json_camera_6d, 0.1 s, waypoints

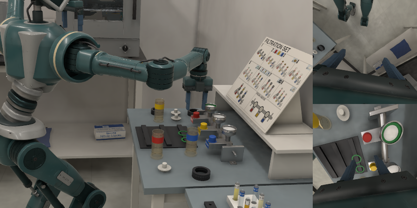R 158 10 1537, -4 94 33, 99 -1 15, 54. L -388 -358 1771, -5 94 33, -72 -26 64, 110. Base. Camera 1391, 5 -94 -33
{"right": {"position": [0.158, 0.010, 1.537], "rotation": [-0.148, -0.334, 0.931, 0.988, -0.008, 0.154], "gripper": 0.054}, "left": {"position": [-0.388, -0.358, 1.771], "rotation": [-0.691, 0.207, -0.693, -0.721, -0.265, 0.640], "gripper": 0.110}, "base": [0.000, 0.000, 0.000]}

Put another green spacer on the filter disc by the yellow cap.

{"right": {"position": [0.117, 0.062, 1.517], "rotation": [-0.146, -0.334, 0.931, 0.988, -0.006, 0.153], "gripper": 0.054}, "left": {"position": [-0.388, -0.358, 1.771], "rotation": [-0.691, 0.207, -0.693, -0.721, -0.265, 0.640], "gripper": 0.110}, "base": [0.000, 0.000, 0.001]}
